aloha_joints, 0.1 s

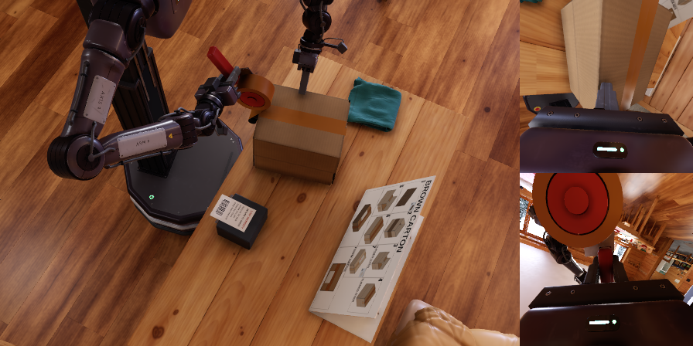R joints 1 79 -54 129 -10 28 -1, 266 -64 333, 9 97 -23, -87 -3 -50, 22. L joints 83 35 -122 95 -23 9 -29, 455 16 213, 2 -59 -80, 3 -80 59, 0. Torso joints 933. Base. Camera 593 -910 1624, -12 40 -91, 96 28 0
[1.442, 0.609, -2.125, 1.664, -0.394, 0.151, -0.504, 0.00, 0.010, 1.384, -0.949, 2.249, -0.183, 0.489, -0.025, 0.20, 0.933, 0.000, 0.000, 0.000]

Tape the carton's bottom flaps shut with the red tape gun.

[1.437, 0.600, -2.129, 1.657, -0.400, 0.150, -0.502, 0.03, 0.008, 1.385, -0.950, 2.251, -0.175, 0.490, -0.035, 0.11, 0.933, 0.000, 0.000, 0.000]
